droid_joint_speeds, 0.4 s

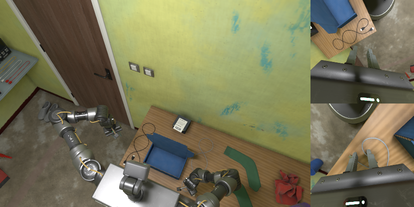R joints 60 26 -126 101 -44 -35 -163, 310 -213 39, 0 0 -100, 62 79 0, 28. L joints 95 67 -101 130 -75 2 -162, 382 356 358, 0 -17 -98, -71 70 -12, 30. Torso joints 933. Base. Camera -61 -196 1793, 46 25 -85, 41 -91 -5

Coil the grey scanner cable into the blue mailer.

[-0.05, -0.02, -0.01, -0.09, 0.06, 0.02, -0.07, 0.75, 0.00, 0.00, 0.00, 0.00, 0.00, 0.00, 0.00, 0.73, 0.000, 0.000, 0.000, 0.000]
